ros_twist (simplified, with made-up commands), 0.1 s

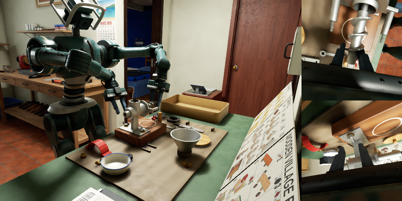R 384 -30 128, 64 -22 -73, 33 94 0, 33. L 489 109 150, -2 -32 -95, -100 2 1, 31. Base. Camera 1022 -749 450, -53 81 -27, 83 55 3

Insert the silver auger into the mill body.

right_twist: {linear: {x: 0.000, y: 0.000, z: 0.000}, angular: {x: 0.00, y: 0.00, z: 0.00}}
right_gripper: {position: 0.033}
left_twist: {linear: {x: 0.000, y: -0.043, z: -0.001}, angular: {x: -0.07, y: -0.04, z: 0.00}}
left_gripper: {position: 0.000}
cmd_vel: {linear: {x: 0.000, y: 0.000}, angular: {z: 0.00}}
